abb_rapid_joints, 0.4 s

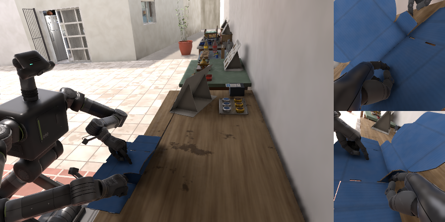R joints 73 56 -61 86 115 -65 -35, 533 -219 34, -17 29 -94, 52 84 17, 0, tips 32 78 94, 28 109 122, 6 40 64, -10 37 58, -22 37 55. L joints 59 27 -71 130 11 -94 68, 446 20 -6, 22 -6 -97, -95 20 -22, 0, tips 33 -78 94, 28 -112 120, 5 -40 64, -10 -38 59, -22 -38 54. Torso joints 170. Base. Camera 910 -783 664, -22 88 -42, 97 21 -8
T_ROB_R: MoveAbsJ [73.3,55.7,-60.9,86.1,114.9,-65.0,-35.3], vmax, fine, tool0;
T_ROB_R: g_MoveTo 0.0;
T_ROB_R: Set_thumb [32.3,78.3,94.4];
T_ROB_R: Set_index [27.8,108.9,121.8];
T_ROB_R: Set_middle [5.7,40.0,64.2];
T_ROB_R: Set_ring [-10.1,37.4,58.4];
T_ROB_R: Set_little [-22.2,37.3,54.6];
T_ROB_L: MoveAbsJ [59.1,27.3,-70.6,129.6,10.9,-93.8,67.9], vmax, fine, tool0;
T_ROB_L: g_MoveTo 0.0;
T_ROB_L: Set_thumb [32.9,-78.2,94.3];
T_ROB_L: Set_index [28.4,-112.1,120.4];
T_ROB_L: Set_middle [5.4,-40.2,64.0];
T_ROB_L: Set_ring [-9.8,-38.1,59.0];
T_ROB_L: Set_little [-22.1,-37.7,54.4];
Set_torso [169.6];
Set_base [0.0,0.0,0.0];

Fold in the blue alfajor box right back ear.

T_ROB_R: MoveAbsJ [71.5,54.7,-61.4,94.0,108.4,-54.8,-29.0], vmax, fine, tool0;
T_ROB_R: Set_thumb [32.6,78.2,94.7];
T_ROB_R: Set_index [29.8,110.3,120.7];
T_ROB_R: Set_middle [5.6,39.6,64.8];
T_ROB_R: Set_ring [-10.2,37.4,58.3];
T_ROB_R: Set_little [-21.9,37.4,54.6];
T_ROB_L: MoveAbsJ [59.0,27.0,-70.8,128.1,14.1,-94.2,66.7], vmax, fine, tool0;
T_ROB_L: Set_thumb [33.3,-78.0,94.4];
T_ROB_L: Set_index [26.4,-77.1,126.4];
T_ROB_L: Set_middle [5.4,-40.2,63.9];
T_ROB_L: Set_ring [-9.8,-38.1,58.9];
T_ROB_L: Set_little [-21.7,-36.9,54.7];
